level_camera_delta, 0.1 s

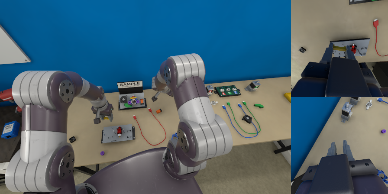R 169 612 514, 48 77 42, 70 -4 -72, 25. L -223 656 350, -1 100 -1, 99 1 -16, 41. Base. Camera 770, 0 79 61, 100 0 0

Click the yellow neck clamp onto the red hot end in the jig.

R500500500500500500500 L548502474499477499490 B500500500
